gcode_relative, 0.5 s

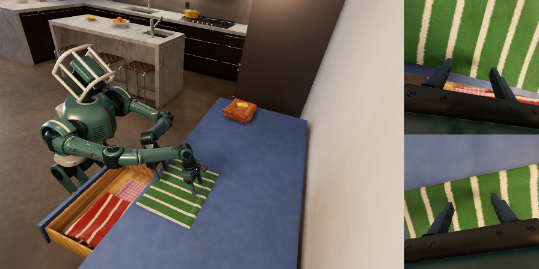R 692 -67 886, 37 0 -93, 0 -100 0, 70. L 494 -60 887, 34 1 -94, 0 -100 -1, 71. Base. Camera 929 -836 1761, -25 78 -57, 93 37 10

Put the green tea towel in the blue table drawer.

T1 G91 G1 X-0.1 Y2.8 Z-28.5
T2 G91 G1 X-0.3 Y-1.9 Z-27.9
